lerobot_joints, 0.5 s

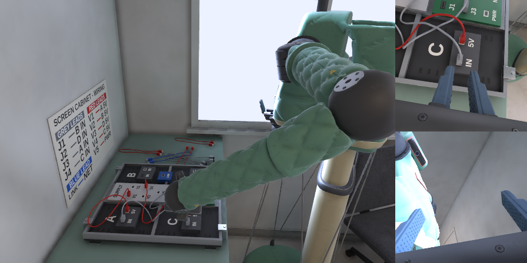R joints -44 29 -11 131 -8 76 58, 242 -188 1179, 20 47 86, 98 -15 -14, 110. L joints 76 116 -121 118 128 -41 -101, 292 617 1018, 27 -58 -77, -92 -39 -2, 21. Torso joints 932. Base. Camera -108 1272 1664, 44 -80 -41, -87 -48 1
{"right_j1.pos": -44.4, "right_j2.pos": 28.7, "right_j3.pos": -10.6, "right_j4.pos": 130.7, "right_j5.pos": -7.8, "right_j6.pos": 76.2, "right_j7.pos": 58.2, "right_grip.pos": 100, "left_j1.pos": 76.3, "left_j2.pos": 116.1, "left_j3.pos": -120.7, "left_j4.pos": 118.1, "left_j5.pos": 127.7, "left_j6.pos": -41.1, "left_j7.pos": -101.0, "left_grip.pos": 19, "t1.pos": 932.5, "forward.pos": 0.0, "left.pos": 0.0, "turn_left.pos": 0.0}

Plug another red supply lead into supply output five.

{"right_j1.pos": -44.4, "right_j2.pos": 28.7, "right_j3.pos": -10.6, "right_j4.pos": 130.8, "right_j5.pos": -7.8, "right_j6.pos": 76.1, "right_j7.pos": 58.2, "right_grip.pos": 100, "left_j1.pos": 77.7, "left_j2.pos": 109.4, "left_j3.pos": -116.9, "left_j4.pos": 127.1, "left_j5.pos": 114.9, "left_j6.pos": -39.0, "left_j7.pos": -113.0, "left_grip.pos": 19, "t1.pos": 931.7, "forward.pos": 0.0, "left.pos": 0.0, "turn_left.pos": 0.0}
